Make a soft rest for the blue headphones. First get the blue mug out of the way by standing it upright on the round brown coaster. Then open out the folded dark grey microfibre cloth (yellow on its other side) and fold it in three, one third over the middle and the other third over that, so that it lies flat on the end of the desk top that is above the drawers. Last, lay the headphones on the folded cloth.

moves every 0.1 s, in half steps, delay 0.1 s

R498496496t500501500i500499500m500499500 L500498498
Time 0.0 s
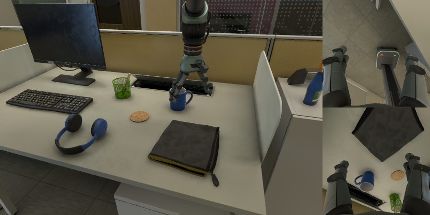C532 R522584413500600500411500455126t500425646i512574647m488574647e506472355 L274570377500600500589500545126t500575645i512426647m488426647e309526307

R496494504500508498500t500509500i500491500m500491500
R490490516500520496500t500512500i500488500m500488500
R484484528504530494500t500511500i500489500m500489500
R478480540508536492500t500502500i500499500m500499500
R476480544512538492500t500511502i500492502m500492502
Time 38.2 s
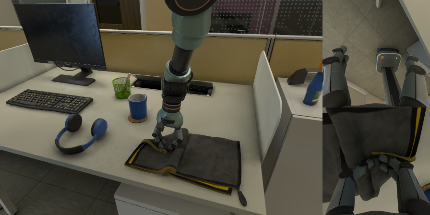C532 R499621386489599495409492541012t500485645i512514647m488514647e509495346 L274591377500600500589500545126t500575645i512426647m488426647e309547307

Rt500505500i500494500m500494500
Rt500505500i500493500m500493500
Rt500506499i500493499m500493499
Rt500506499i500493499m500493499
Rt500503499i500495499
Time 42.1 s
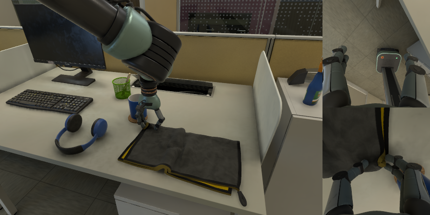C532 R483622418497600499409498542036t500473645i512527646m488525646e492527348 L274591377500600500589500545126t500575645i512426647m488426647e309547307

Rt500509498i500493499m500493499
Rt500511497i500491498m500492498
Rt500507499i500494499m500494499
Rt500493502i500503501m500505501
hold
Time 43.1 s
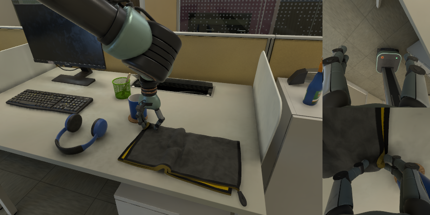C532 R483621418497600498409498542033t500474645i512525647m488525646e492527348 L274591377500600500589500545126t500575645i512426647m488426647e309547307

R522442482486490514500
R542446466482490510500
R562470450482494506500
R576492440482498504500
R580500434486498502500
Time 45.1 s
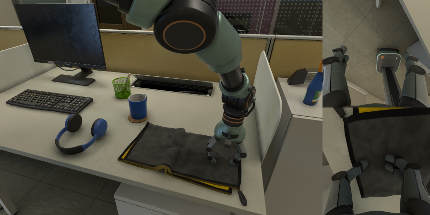C532 R545623369493600494406495533039t500472645i512528647m488528646e507508336 L274590377500600500589500545126t500575645i512426647m488426647e309547307

Rt500498501
R498506500
hold
Rm500500501
R500506500502500500500
R514506498504498500500
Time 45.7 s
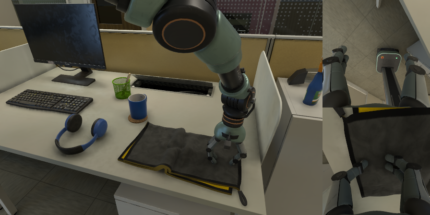C532 R545623369494600496406496532039t500472645i512528646m488528646e507508335 L274591377500600500589500545126t500575645i512426647m488426647e309546307

R530506494506496500500t500497501
R538506490506496500500
R536506490508496498500t500495502i500499500
R522506492t500494502
hold
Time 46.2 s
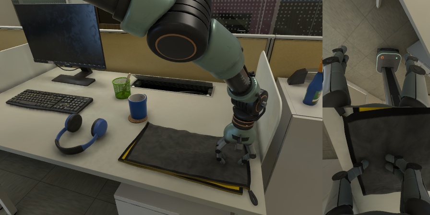C532 R552623368496600502405496529038t500474645i512529647m488529647e505512335 L274591377500600500589500545126t500575645i512426647m488426647e309547307

Rt500493502m500498500
hold
R498502496498502502500t500501501i500495500m500494499
R494480498492512506500t500504500
R484458502484524510500t500505500i500495500m500494500
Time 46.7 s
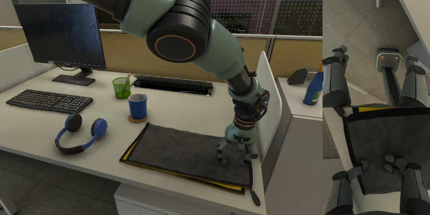C532 R553623368496600501405496531037t500473646i512527647m488527647e505512335 L274591377500600500589500545126t500575645i512426647m488426647e309547307

R456446508478528514500i500495500m500496500
R424450508474530520500t500506498i500495499m500496499
R408468504476536520500t500501500i500498500m500498500
R402484504480542518500
R400494502482546518500
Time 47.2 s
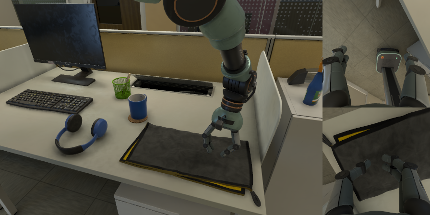C532 R536613370479597485419492559025t500479645i512521646m488521646e509498341 L274591377500600500589500545126t500575645i512426647m488426647e309547307

R402494502484548518500
R402494502484548520500
R404494502484548520500
R402494502484548520500
R404494500486544522500
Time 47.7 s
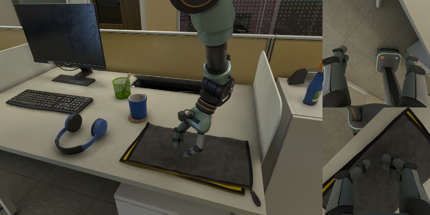C532 R512612371458589484451493587026t500478646i512521646m488521647e510494344 L275591377500600500589500545126t500575645i512426647m488426647e309547307

R402494502488542524500
R404496502490540524500
R406496500494534524500
R406494500498530524500
R418494500498528520500
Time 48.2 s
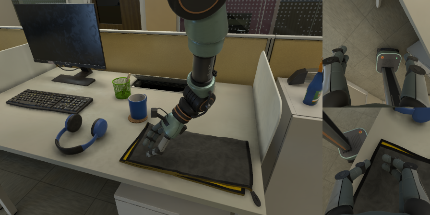C532 R482611372434575496491497600026t500478646i512521646m488521647e510496340 L274591377500600500589500545126t500575645i512426647m488426647e309547307

R438496498498522514500
R468498498500512508500
hold
hold
R500498498
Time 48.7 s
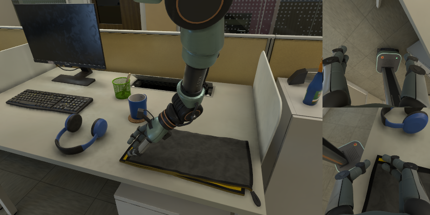C532 R471610372427568505505498600026t500478646i512521646m488521647e510499335 L274591377500600500589500545126t500575645i512426647m488426647e309547307

hold
hold
hold
R498498498
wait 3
R498498500488484486500
R496500500474470472500
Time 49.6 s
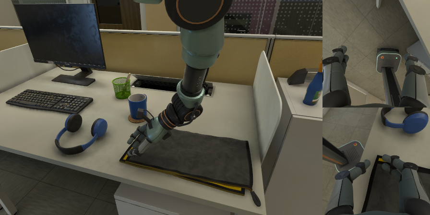C532 R471611372428569503504499600026t500478646i512521646m488521647e510499335 L275591377500600500589500545126t500575645i512426647m488426647e309547307

R494500504470468464500
R494502502476474460500
R496502500482482456500
R498500496488490454500
R498500496496498454500
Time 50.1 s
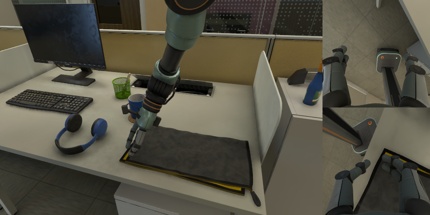C532 R470612372456586473485522596026t500478646i512521646m488521647e509494347 L274591377500600500589500545126t500575645i512426647m488426647e309547307

R496502498502504454500
R496504496510510456500
R498504496518514460500
R498506496522520470500
R498514496524528480500
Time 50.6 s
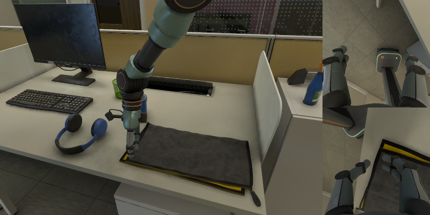C532 R470613372492597478499521598026t500478646i512521646m488521647e508494348 L274591377500600500589500545126t500575645i512426647m488426647e309547307

R500524496524532488500
R502532496524534494500
R500532496520530496500
R500530496514518498500
R500524498508510498500
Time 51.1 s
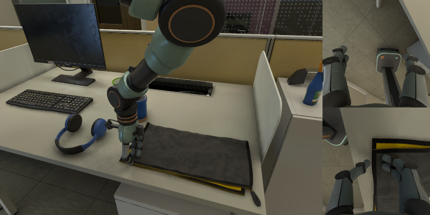C532 R470621372500600501530499595026t500478646i512521646m488521647e509505333 L275590377500600500589500545126t500575645i512426647m488426647e309547307

R500512498
Rt500505500i500496500m500495500
hold
Rt500505500
Rt500505500i500496501m500496501
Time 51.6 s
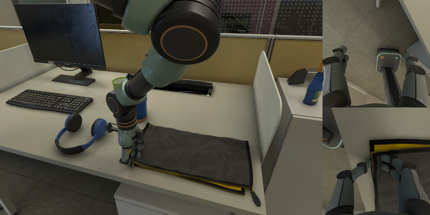C532 R470624373501600504532496594019t500482646i512518646m488517646e507510327 L274591377500600500589500545126t500575645i512426647m488426647e309546307

Rt500505500m500496501
Rt500505500i500496500m500496500
Rt500505500i500495500m500495500
Rt500505500i500495500m500494500
Rt500505500
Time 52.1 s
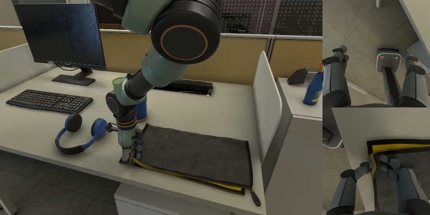C532 R470623373501600504532496595008t500488646i512514646m488513647e507510327 L274591377500600500589500545126t500575645i512426647m488426647e309547307

Rt500505500i500496500m500495500
Rt500505500i500495500m500494500
Rt500506500m500499500
Rt500501499i500494499
Rt500505497i500496498m500495498
Rt500511494i500491496m500489496
Rt500517492i500487495m500485495
Rt500518491i500486495m500484494
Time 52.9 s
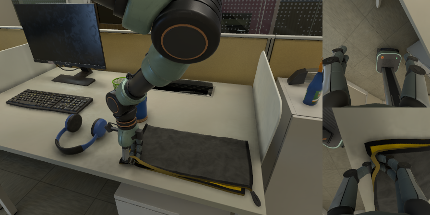C532 R470623373501600504532496595000t500493646i512510646m488510647e507510327 L274591377500600500589500545126t500575645i512426647m488426647e309547307

Rm500485494
R502494498498498498500
R504474504494494492500
R504458510492490486500
R502452514492488486500
R502458510494492488500
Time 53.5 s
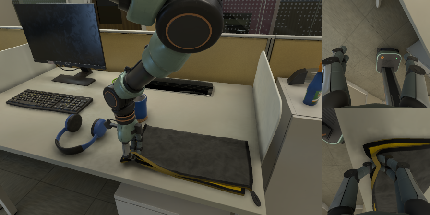C532 R471619374507600501528497596000t500493646i512509647m488509647e508506333 L275591377500600500589500545126t500575645i512426647m488426647e309547307

R500476504496496492500
hold
hold
hold
R500498498
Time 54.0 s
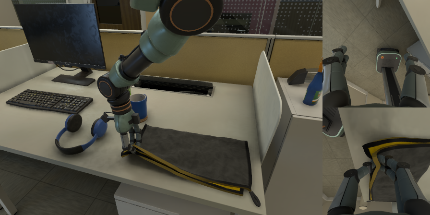C532 R471614375513599498524499597000t500493646i512509647m488509647e509502339 L274590377500600500589500545126t500575645i512426647m488426647e309547307

hold
hold
R498506494502502504500
R498518486504506508500
R496526482506508508500
R494530480506510510500
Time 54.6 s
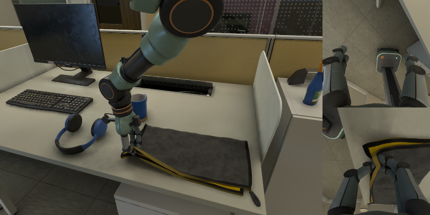C532 R471616374510600499526498596000t500493646i512509647m488509647e509503337 L274591377500600500589500545126t500575645i512426647m488426647e309547307

R496528486506508510500
R498524490506506508500
R498516496504502504500t500514493i500491496m500488495
Rt500502497i500499498m500498498
R500500498t500490500i500508500m500507500
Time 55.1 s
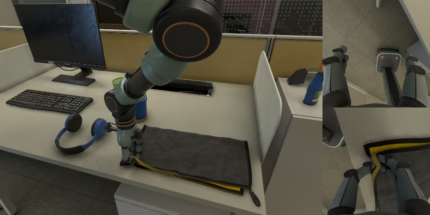C532 R470623372503600503532496595000t500493646i512509647m488509647e507509327 L274591377500600500589500545126t500575645i512426647m488426647e309547307

Rt500487500i500510500m500510500
Rt500486500i500511501m500511500
Rt500493500i500510501m500509500
Rm500507500
Ri500505501
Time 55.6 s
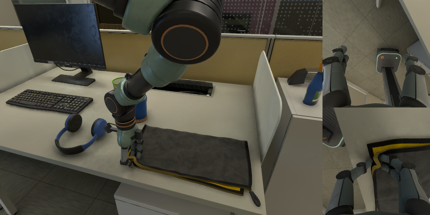C532 R470623372503600503532496595022t500479645i512518646m488519646e507510327 L274591377500600500589500545126t500575645i512426647m488426647e309547307

Rm500503501
Rm500501501
Rm500500501
Ri500501500
Ri500500501m500499500
R500496502m500498500
R500492506502500498500i500501500m500499500
R500492504t500505500i500494500m500495500
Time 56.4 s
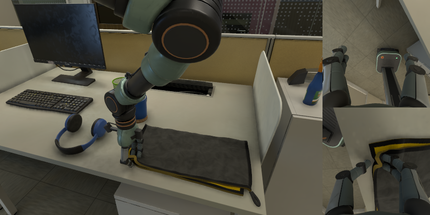C532 R470623372503600504532496595025t500479645i512521647m488521647e507509327 L274591377500600500589500545126t500575645i512426647m488426647e309547307

R500494500m500495500
Rm500495500
Rt500505500i500494500m500494500
Ri500494500m500495500
Rt500505500i500494500m500494500
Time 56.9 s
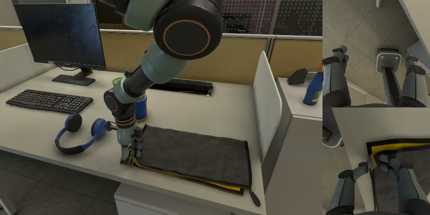C532 R470622373504600504532495595012t500485645i512514647m488515647e508508329 L274591377500600500589500545126t500575645i512426647m488426647e309547307

Rt500505500i500494499m500494499
Rt500505500i500494499m500494499
Rt500505500i500494500m500495500
Rt500505500i500495500m500496500
Rt500505500i500494500m500495500
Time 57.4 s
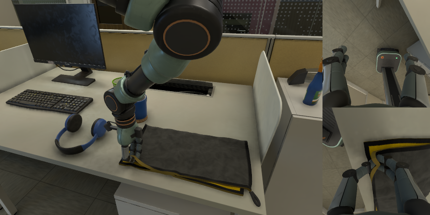C532 R470622373504600504532495595000t500491646i512507647m488508647e508508329 L274591377500600500589500545126t500575645i512426647m488426647e309547307

Rt500506499i500493499m500494499
Rt500502499
Rt500507497i500493497m500495498
Rt500514494i500489495m500491496
Rt500520490i500485492m500487493
Rt500521490i500484492m500486493
Rt500520490m500486493
R500486502498498496500
R502468510494494490500
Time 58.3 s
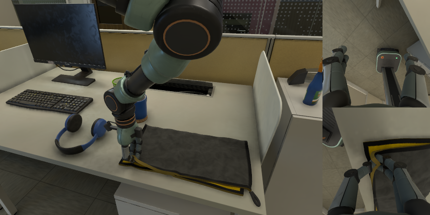C532 R470622373504600504532495595000t500493647i512505648m488506647e508508329 L274591377500600500589500545126t500575645i512426647m488426647e309547307

R502460514494492486500
R502458514496492486500
R502468508496494490500
hold
R500496498
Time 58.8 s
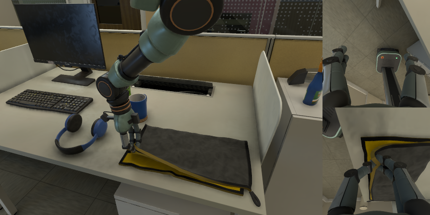C532 R471613376514599500526497597000t500493646i512505648m488506647e509501339 L274591377500600500589500545126t500575645i512426647m488426647e309547307

hold
hold
hold
R504480516494498490500
R510460534488494482500
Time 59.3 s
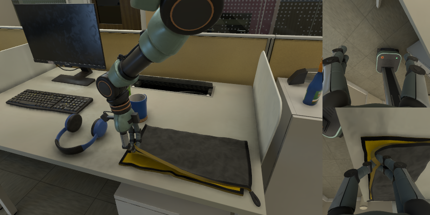C532 R471613376515599499525497597000t500493646i512505648m488506647e509501339 L275591377500600500589500545126t500575645i512426647m488426647e309547307

R514444548488492478500
R518438556490490476500
R522440564492492480500
R526444570494496484500
R528450574496500490500
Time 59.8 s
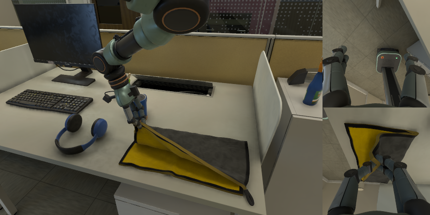C532 R477598392534594492518502598000t500493646i512505648m488505647e506503348 L274591377500600500589500545126t500575645i512426647m488426647e309547307

R528460576500502496500
R530468582502504500500
R530476584504506504500
R532484586508506508500
R532490584510506512500
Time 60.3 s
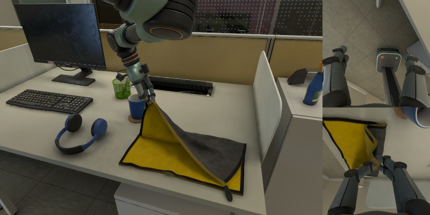C532 R485589415534594490522502597000t500493646i512505648m488506647e502508354 L274591377500600500589500545126t500575645i512426647m488426647e309547307

R532494584512506514500
R532500582516504516500
R532510584520504516500
R530518580522504514500
R530526580526504512500
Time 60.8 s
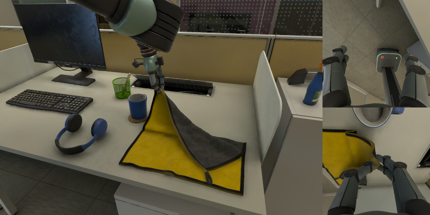C532 R492590437520598500527495596000t500493646i512505648m488506647e494516360 L274591377500600500589500545126t500575645i512426647m488426647e309547307

R528532576528504510500
R526542570530504506500
R526552566532502504500
R522556552530500498500
R516560542528498494500
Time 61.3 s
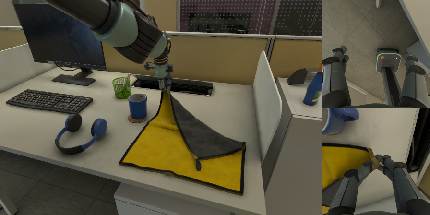C532 R500601458511597523532475591000t500493646i512505648m488506647e482523368 L274591377500600500589500545126t500575645i512426647m488426647e309547307

R510558530526496490500
R508554520526494486500
R506550512524492482500
R504542508522492482500t500518490
R502524504514494488500t500510494i500492495m500494496
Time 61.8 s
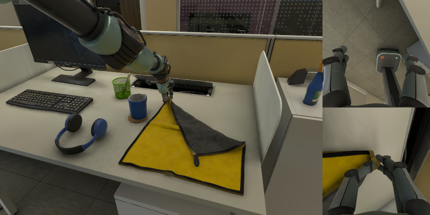C532 R503617467518587545524452584000t500493646i512505648m488505647e471529373 L274591377500600500589500545126t500575645i512426647m488426647e309547307

Rt500493498i500508498m500508499
Rt500482500i500518499m500518500
Rt500480500i500520499m500520500
hold
Rt500494500i500507500m500507500
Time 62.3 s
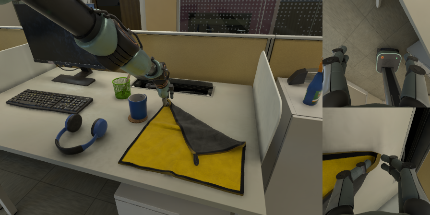C532 R503620468521584551519446582022t500479646i512518647m488519647e468530374 L274591377500600500589500545126t500575645i512426647m488426647e309547307

Rm500502500
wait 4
R498494496
hold
hold
hold
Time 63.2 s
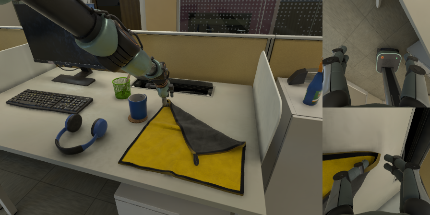C532 R503620468521584551519446582035t500474646i512526647m488525646e468530374 L274591377500600500589500545126t500575645i512426647m488426647e309547307

R500472484494514520500
R502450468486530538500
R506438444476532540500
R510442422470530536500
R514458408468532526500
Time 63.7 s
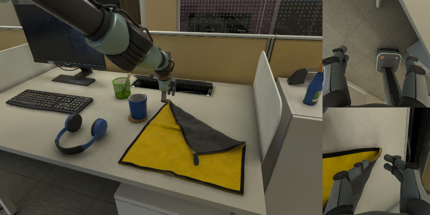C532 R504612462511591539543460581035t500474646i512526647m488525646e479527368 L274591377500600500589500545126t500575645i512426647m488426647e309547307

R518476402470534518500
R520488404472534514500
R522488404472534510500
R522488402470534504500
R522488402470536502500
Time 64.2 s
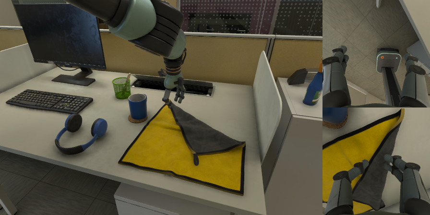C532 R508607439503599514569488572035t500474646i512525647m488525646e495516357 L274591377500600500589500545126t500575645i512426647m488426647e309547307

R522488404472536500500
R522490402472536496500
R522494398472538492500
R522498394472538490500
R522502394474538488500
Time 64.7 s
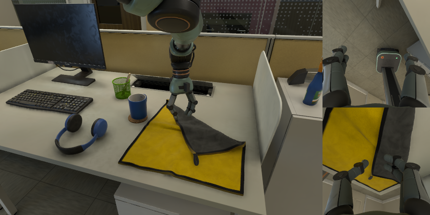C532 R515605409504598483591503541035t500474646i512525647m488525646e504503353 L274591377500600500589500545126t500575645i512426647m488426647e309547307

R522510392476538488500
R522516394480538488500
R522518400484538488500
R518516414490536488500
R512512438496530488500
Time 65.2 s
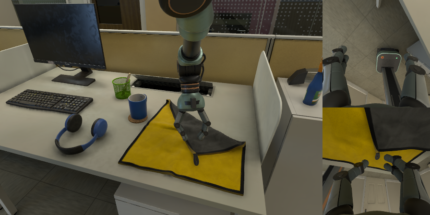C532 R522609380504592461600497506035t500474646i512525647m488525646e507496350 L274591377500600500589500545126t500575645i512426647m488426647e309547307

R506504464498518492500
hold
hold
hold
R500498498500500500500
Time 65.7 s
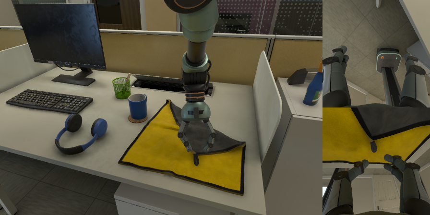C532 R523611372504591459599492491035t500474646i512525647m488525646e508494349 L274591377500600500589500545126t500575645i512426647m488426647e309547307

hold
R498502496504500500500t500503500i500498500m500499500
R498508496508500500500t500508498i500495499m500495499
R498516496512498498500t500503499i500498500m500498500
R496524494518498498500t500508498i500494499m500493499
